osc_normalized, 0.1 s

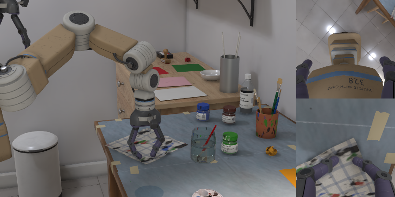R 372 -459 776, 1 0 -100, -73 69 -1, 25, tips 0 -21 146, 0 21 146. L 283 -24 1089, 0 0 -100, 0 -100 0, 126, tips 0 75 146, 0 -74 147. Camera -699 -1100 1359, 82 48 -31, 50 -86 -1

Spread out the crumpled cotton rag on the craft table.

[-0.053, -0.071, 0.002, -0.002, 0.004, 0.035, 0.55, 0.000, 0.000, 0.000, 0.000, 0.000, 0.000, 0.000, -0.003, 0.000, 0.000, 0.000, 0.000, -1.00, 0.000, 0.000, 0.000, 0.000, 0.000, 0.000]
